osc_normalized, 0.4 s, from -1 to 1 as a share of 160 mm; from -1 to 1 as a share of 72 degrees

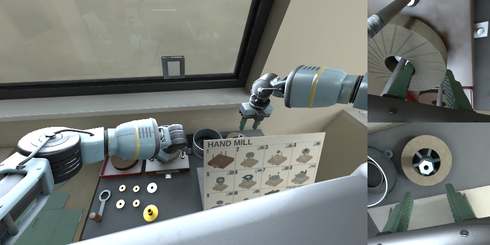R 481 -396 962, -2 -1 -100, -11 -99 1, 51. L 480 2 866, 32 27 -91, -80 60 -10, 45. Base. Head -12 45. Camera 106 -17 1435, 69 -15 -71, -21 -98 0

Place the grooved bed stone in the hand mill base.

[0.000, 0.000, 0.000, 0.000, 0.000, 0.000, 0.07, 0.001, 0.002, -0.051, 0.003, -0.001, 0.000, 0.43, 0.000, 0.000, 0.000, 0.000, 0.000]
